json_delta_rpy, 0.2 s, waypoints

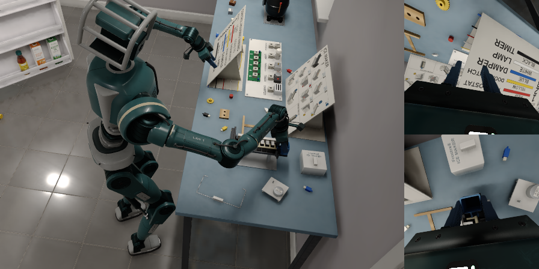R 640 -302 120, 31 -18 -93, -50 -87 0, 41. L 539 260 174, 57 -14 -81, 26 97 2, 44. Base. Camera -149 -1064 1371, 29 58 -76, 92 -38 6

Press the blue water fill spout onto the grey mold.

{"right": {"position": {"x": -0.3, "y": 0.9, "z": -1.0}, "rotation": {"roll": 0.3, "pitch": 0.6, "yaw": 0.0}, "grip": 0.55}, "left": {"position": {"x": 0.3, "y": -0.1, "z": -0.7}, "rotation": {"roll": 0.0, "pitch": 0.1, "yaw": 0.0}}}
